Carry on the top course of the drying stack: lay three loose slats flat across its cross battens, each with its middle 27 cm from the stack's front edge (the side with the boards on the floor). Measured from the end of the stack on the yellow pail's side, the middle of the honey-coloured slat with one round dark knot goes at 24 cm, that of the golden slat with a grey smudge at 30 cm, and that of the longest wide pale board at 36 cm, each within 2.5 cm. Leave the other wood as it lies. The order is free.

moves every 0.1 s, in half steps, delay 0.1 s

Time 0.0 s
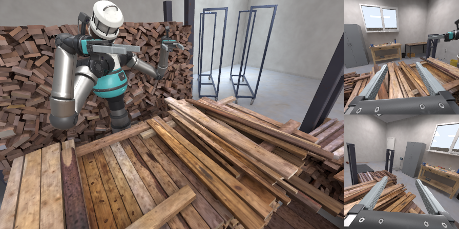C530 R468520381596508475475492403080e391579382 L501535482525508403403496475080e467590563

hold
R507510498502502501500
R519524495506506502500
R537544489511510504500
R549562485517514507500
R558574484521518508500
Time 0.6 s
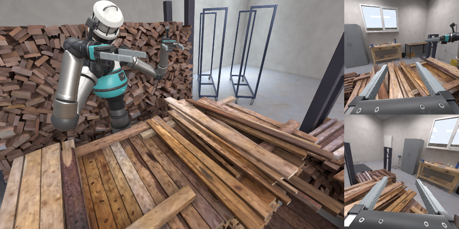C530 R473527379595512470470497405080e391581382 L501535482525508403403496475080e467590563

R562582483522520509500
R563586482522522509500
R561590481522522509497
R556592483523522507500
R553594486525522508494
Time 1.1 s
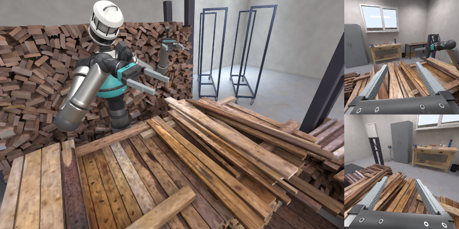C530 R489550374586526456452513413077e393582383 L501535482525508403403496475080e467590563

R548598487526522510500
R541602488526522510494
R531606491524522509500
R522608493524522509494
R516608493526522510500e515522517
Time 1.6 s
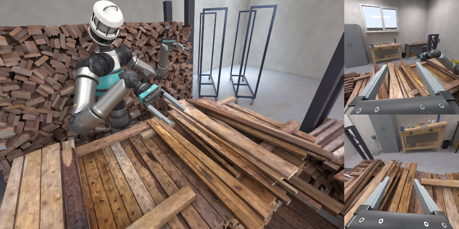C530 R500578370573544448434528430063e402589387 L501535482525508403403496475080e467590563

R513606494524522509500e503494497
R516596493519518507497e499478485
R519586495515512506500e505474482
R522566493509508504500e508474484
R522544493e510476487
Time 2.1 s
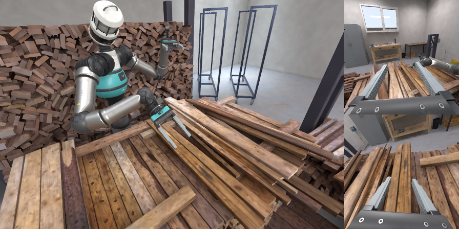C530 R505605368560559446421534449059e406587386 L501535482525508403403496475080e467590563

R514524497e506482490
R504510500
hold
hold
R498514495e493492495
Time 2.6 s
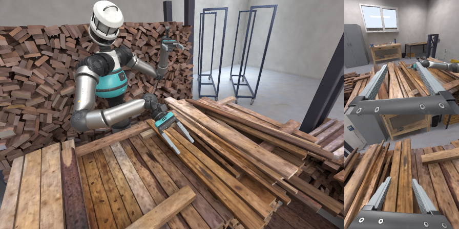C530 R507608368560559446421534449059e407584385 L501535482525508403403496475080e467590563

R497528490e489482489
R498532493500498500500e493472484
R501528498e501462481
R502526501e505462482
R500520500e506464485
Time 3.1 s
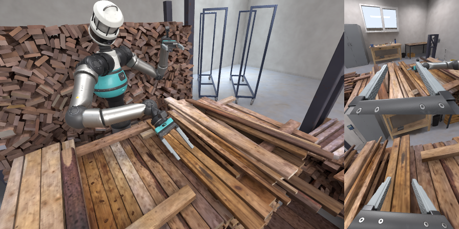C530 R507616367561559447421534449059e406577381 L501535482525508403403496475080e467590563

R498516499e506472490
R498510499e505480493
R500506500e503488497
hold
hold
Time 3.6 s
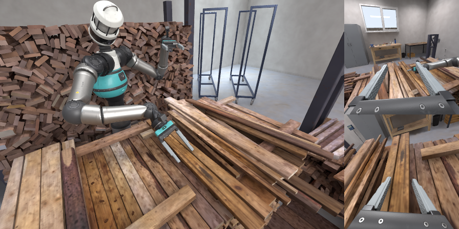C530 R507618366561559447422535449059e407572379 L501535482525508403403496475080e467590563

hold
R494506498
R490506494
R485506490
R487504490499500502500
R487500490495500509500
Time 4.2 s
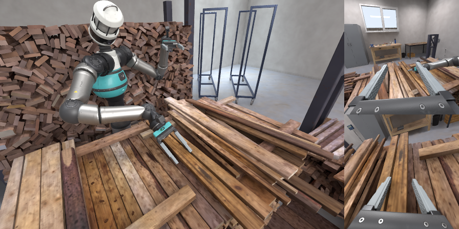C530 R505619365561559447421534449059e405571379 L501535482525508403403496475080e467590563

R486496492489500517496
R493496495484500526500
R500498500480500529491
R505500504480498529500
R505500504482498525500
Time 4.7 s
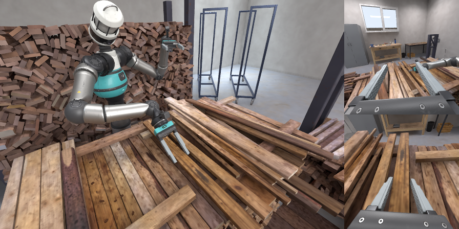C530 R503618364547563438417508445050e411573380 L501535482525508403403496475080e467590563

R503500503490500515500
hold
hold
R500500500500500500460
R502500501500500500460
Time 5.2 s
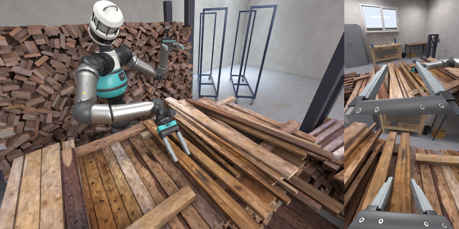C530 R503618364543563436417500445049e414574382 L501535482525508403403496475080e467590563

R502500501500500500460
R500500500500500500490
R500500500500500500490
R500500500500500500490
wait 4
R497482497
R490462494
R472444485
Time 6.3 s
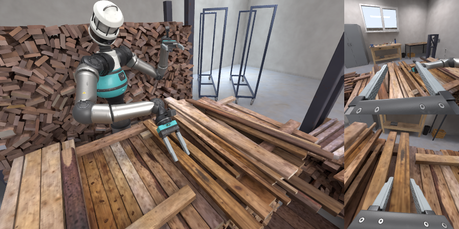C530 R503616364542564436417500445046e413572381 L501535482525508403403496475080e467590563

R449446476
R426466463
R412488455
R405498452498502499500
R404498454
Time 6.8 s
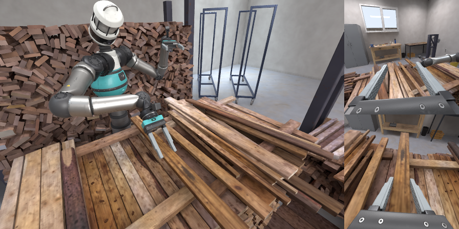C530 R485608356543563436417500444046e393557375 L501535482525508403403496475080e467590563

R404498454
R405498452500502500500
R405498452e432418521
R404500454e442428527
R412504457500504500500
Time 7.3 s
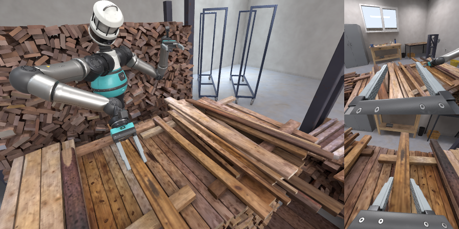C530 R462608345543563435417500445046e377537378 L501535482524508403403496475080e467590563

R426510465
R454516476e472498511
R477524487e471536502
R493518497e479540498
R499506502
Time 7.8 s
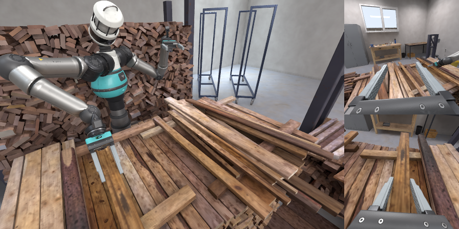C530 R445612337542563435416501446046e366534382 L501535482525508403403496475080e467590563

hold
R500500500
hold
R498506499e491522501
R501518503e480546501
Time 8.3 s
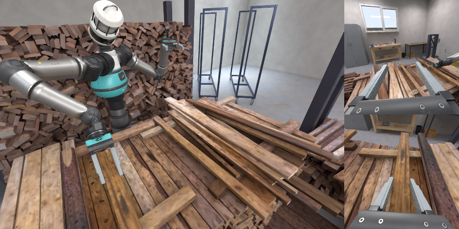C530 R445613337541563435415500447046e365536382 L501535482525508403403496475080e467590563

R501520503e480558503
R501518503e479554505
R499514502e483550506 Le499500502
R502514501e487546506 Le499498502
R502508501e492530505
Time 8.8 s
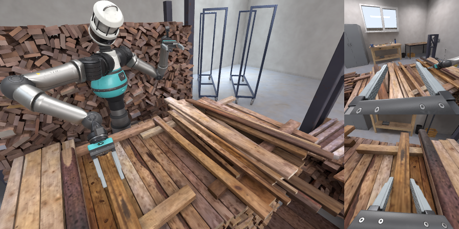C530 R445618337542563434415500447046e361550384 L501534482525508403403496475080e467590563

R501504503e499512502
Re500502500
hold
R500498500500500500500
hold
hold
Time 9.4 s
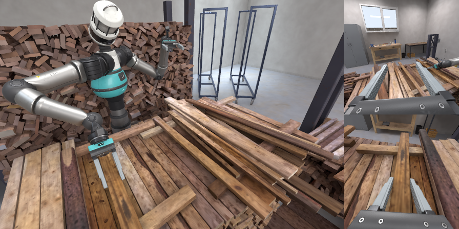C530 R446618337542563434415501447046e360552384 L501535482525508403403496475080e467590563

hold
R500500500500500500510
R500500500500500500505
hold
R499492502
R499476502
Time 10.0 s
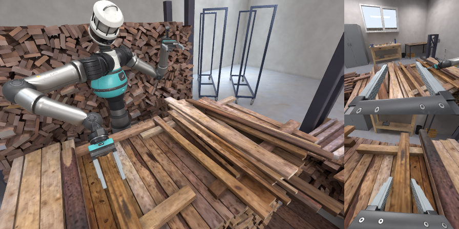C530 R446618337542563434416501447051e360552384 L501535482525508403403496475080e467590563

R505456504
R515438510
R539442522
R565462536
R587482547498498499500
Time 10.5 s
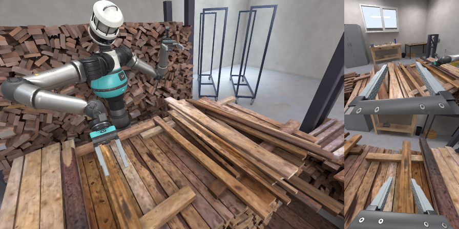C530 R454605342542563435416500446051e364550382 L501534482525508403403496475080e467590563

R593492549
R593496549498500499500
R591498548498500499500
R590500550
R590498550498498499497
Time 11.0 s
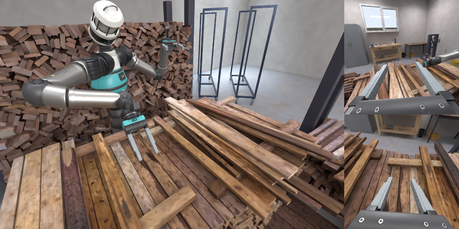C530 R479604355543562434416500446051e391550375 L501535482525508403403496475080e467590563

R592498551499498497497
R592498551e605494511
R588498549498500499500e603494521
R586500549e599498528
R579510546e587500530
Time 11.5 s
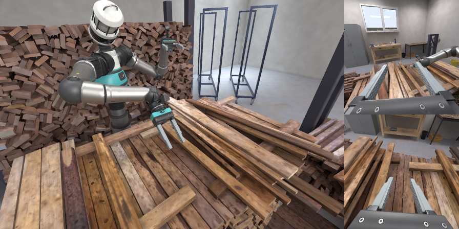C530 R501604366544560433416500445048e414550377 L501535482525508403403496475080e467590563

R571518538
R555520530
R537520521501498498500
R519514512
R507506505
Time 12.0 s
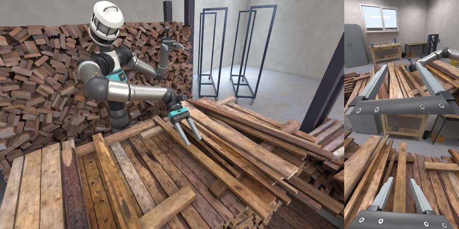C530 R516609375544560434417500445048e433552385 L501535482525508403403496475080e468590563

hold
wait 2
R500502500
R498510499
R496518499
R497524497
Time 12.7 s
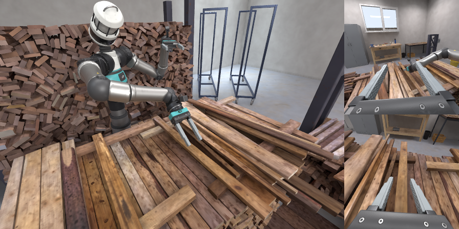C530 R516610375544560434417500445048e433552385 L501535482525508403403496475080e468590563

R497526497
R498526499
R499524502500500500496
R502518501
R502514501
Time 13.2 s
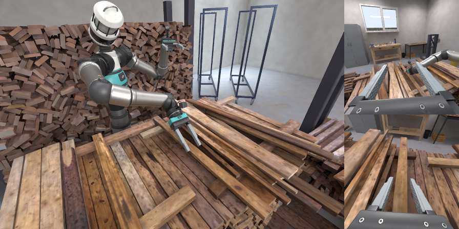C530 R515617374544560434417500445044e433556385 L501535482525508403403496475080e468590563

hold
hold
R500500500
R500500500500500500460
R500500500500500500460
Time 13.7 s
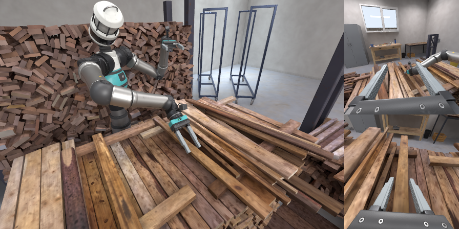C530 R515618374544560434417500445044e434556386 L501535482525508403403496475080e468590563

R500500500500500500460
R500500500500500500490
R500500500500500500490
R500500500500500500490
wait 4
R496482499
R491460495
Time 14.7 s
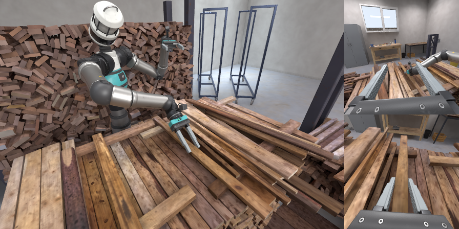C530 R515617374544560434417500445036e433556385 L501535482525508403403496475080e468590563

R483438489
R468432483
R443448469e439476470
R423472455e417486466
R411490446e405492467
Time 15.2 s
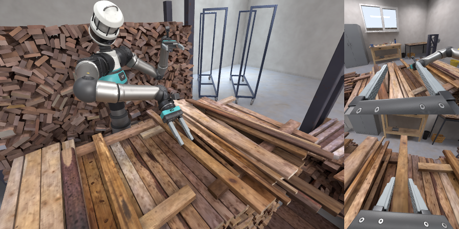C530 R506604369545560434417500444036e424550380 L501534482525508403403496475080e467590563

R407500447
R409500447
R407500447
R407498447
R407500447500504500500
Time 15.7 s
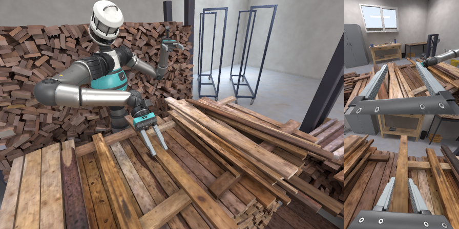C530 R481604355545560434417501444036e395550375 L501535482524508403403496475080e467590563

R407500447
R409500447
R406500449
R407498447e409500540
R407498447499504502500e412500543
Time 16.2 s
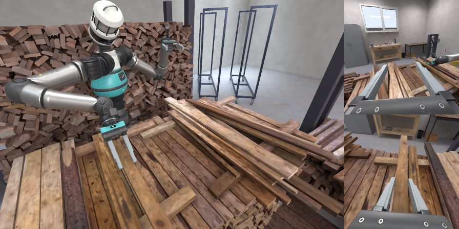C530 R455604342544560434417501445036e367550381 L501535482524508403403496475080e467590563

R410502450e425498544
R419512455
R433526463498502499500
R460538476
R485544490
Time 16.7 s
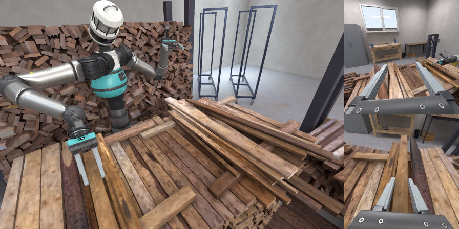C530 R434607330543560432416500446036e349550392 L501535482525508403403496475080e467590563

R498542499
R499536502
R500528500
R502522501e503516499
R502512501e499514502
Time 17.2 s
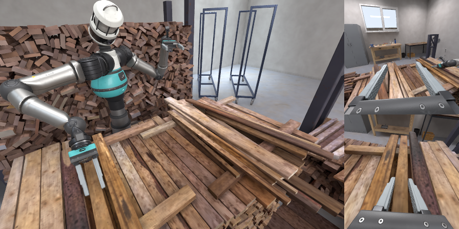C530 R433617330543560432415500447036e350554391 L501535482525508403403496475080e467590563

hold
hold
hold
R500500500500502500500
hold
hold
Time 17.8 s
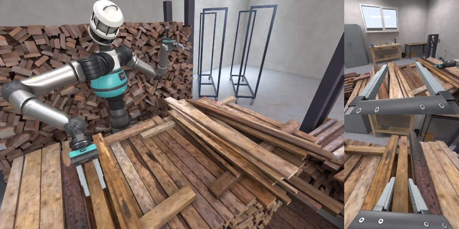C530 R434617330543559432415501447036e350556391 L501535482525508403403496475080e467590563

hold
R500500500500498500510
R500500500500498500505
hold
R499490502501500503500
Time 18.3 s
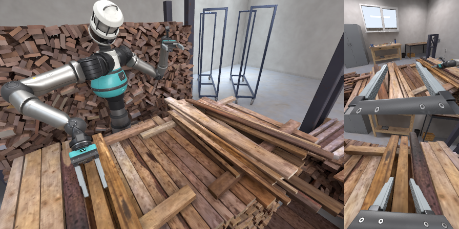C530 R434617329544559432416501446046e350555392 L501535482525508403403496475080e467590563

R499474502501500503496
R505452508502500501500
R517434517
R540444535
R563468554500500500505
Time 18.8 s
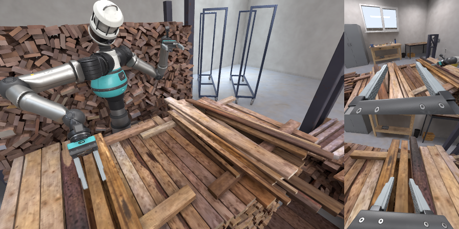C530 R436606332543560433416500446042e350551391 L501534482525508403403496475080e467590563

R576486564
R581492568
R580494570
R581494568500500500505
R581496568
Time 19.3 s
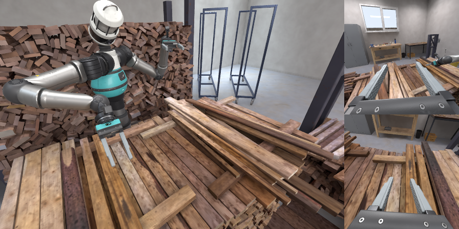C530 R455603348543560433416500446047e364551382 L501535482525508403403496475080e467590563

R580496570502500501503
R579496572
R580494570
R580496570
R578496569500502500505e625488510
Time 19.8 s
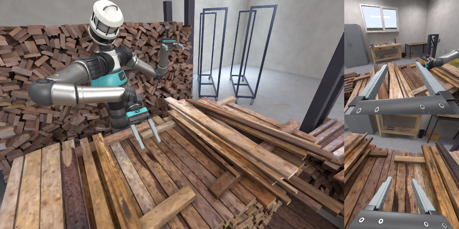C530 R477602366543561433416500446055e394550375 L501535482525508403403496475080e467590563

R578494569e620488523
R580494570e612488531
R580496570
R580494570500500500505
R578496569
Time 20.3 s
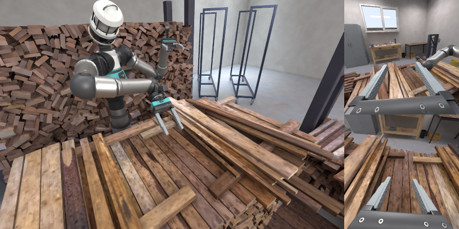C530 R499600384542561433415500447060e425547381 L501535482525508403403496475080e467590563

R578496569
R580494570
R578494571502500501505e572494569
R576498568
R575500566
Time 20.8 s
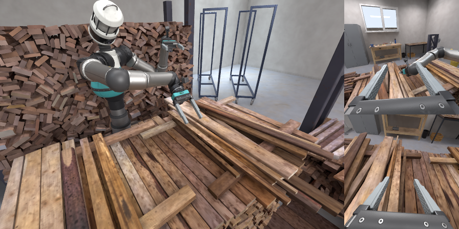C530 R520599403541561433415500448070e449547397 L501535482525508403403496475080e467590563

R569508561
R561516554
R545520539
R530520527
R516514513
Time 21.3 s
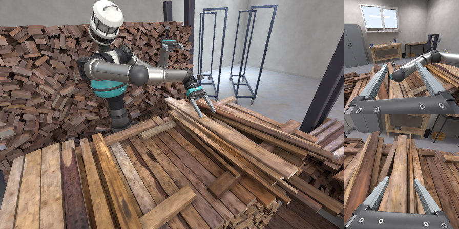C530 R538603418541562433415500448070e463551418 L501535482525508403403496475080e467590563

hold
hold
hold
hold
R494508498500498500500
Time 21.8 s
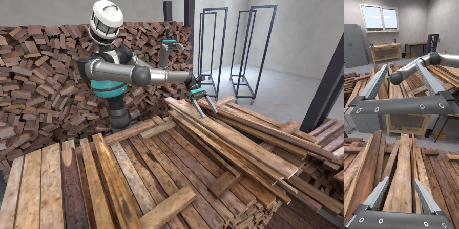C530 R540604419541562433415500447070e463552419 L501535482525508403403496475080e467590563

R491518495
R493522495500498500500
R498520499
R500524500
R500526500
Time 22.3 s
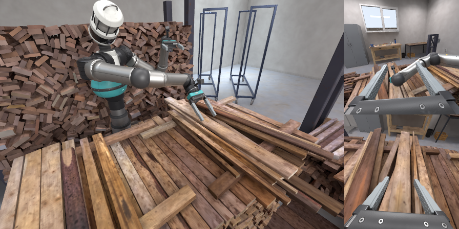C530 R538608418542561434416500446070e462554418 L501535482525508403403496475080e467590563

R500522500
R502512501
hold
hold
hold
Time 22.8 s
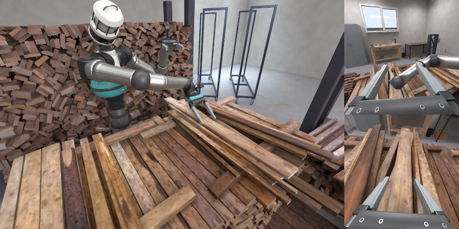C530 R539613418542562434416500446070e462556419 L501535482525508403403496475080e467590563

R501500503
R507500505
R510500506
R510500506
R508502507
R503504503500500500495
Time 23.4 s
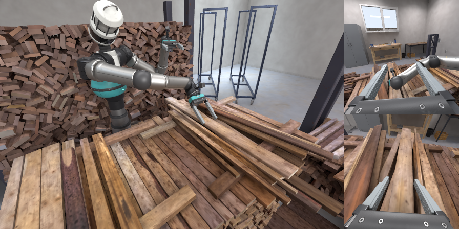C530 R541613420542562434416500446070e463557421 L501535482525508403403496475080e467590563

R498504499
R497502497
R495502496
hold
hold
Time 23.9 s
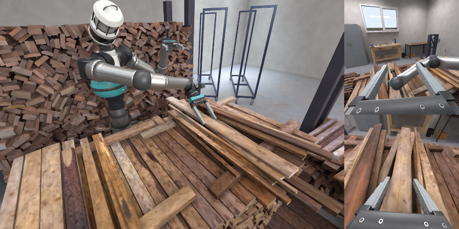C530 R540614419542562434416500446065e463557421 L501535482525508403403496475080e467590563

R502500501500500500460
R500500500500500500460
R500500500500500500460
R500500500500500500490
R500500500500498500490
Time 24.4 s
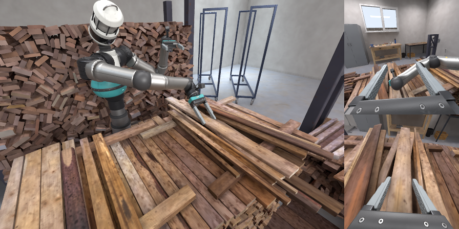C530 R540614419542562433416500446059e463557421 L501535482525508403403496475080e467590563

R500500500500498500490
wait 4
R495480496
R488462487
R475448465
R460450444500502500500
R448468424502502501500
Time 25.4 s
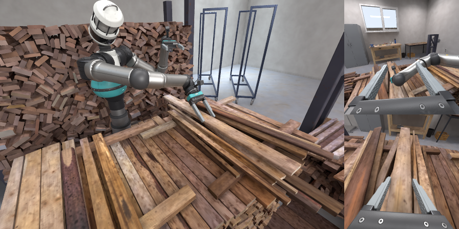C530 R537607416543562434416500445059e461553414 L501535482525508403403496475080e467590563

R442488413e444482418
R435498408501502503500e433486418
R432498411e428490425
R428500416e422494431
R424500419500502500500e419498438
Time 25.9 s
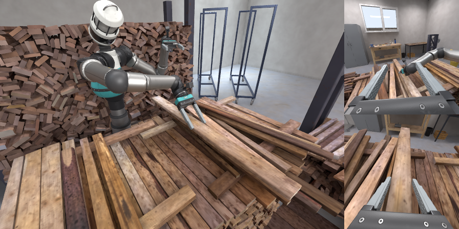C530 R521604394542564436417500445059e444548393 L501535482524508403403496475080e467590563

R420502424e411498442
R415502426e406500449
R414502430e401500457
R412502434
R409502435
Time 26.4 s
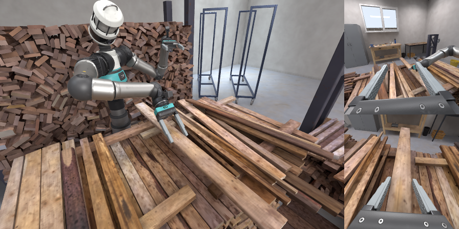C530 R498605374543564436417500445059e418548378 L501535482524508403403496475080e467590563

R409504435
R410504433
R409502435
R411504435499504502500
R418508440
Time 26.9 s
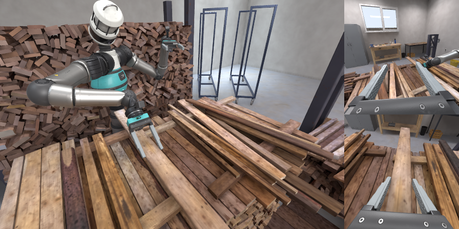C530 R471606355543564436417500445059e381550376 L501535482524508403403496475080e467590563

R438524455
R463540475e470508510
R485544490
R496538499
R499530502
